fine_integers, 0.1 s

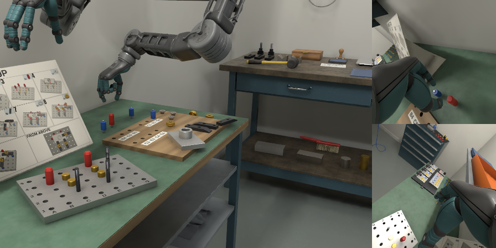R 635 -48 371, 0 0 -100, 100 0 0, 96, tips 15 -12 123, 21 106 124, 4 106 125, -13 107 122. L 169 -185 117, 1 -1 -100, -84 54 -2, 19, tips 15 -23 124, 16 -71 125, 6 -43 74, -10 -40 66. Base. Camera 1303 565 471, -88 -35 -32, -38 93 1
63475,-4787,37104,22200,22217,-10,9600,1495,-1204,12306,2111,10566,12424,395,10633,12532,-1254,10669,12162,16926,-18484,11669,-15050,27498,-255,1942,1540,-2284,12392,1552,-7120,12544,624,-4332,7401,-998,-4039,6583,0,0,0

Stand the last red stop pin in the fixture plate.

63441,-4765,37048,22206,22218,-7,9600,1492,-1200,12307,2112,10562,12425,393,10631,12533,-1256,10666,12164,15929,-18751,9569,-14675,27726,160,1936,1551,-2262,12394,1546,-7106,12540,617,-4340,7420,-996,-4039,6593,-1,-4,0
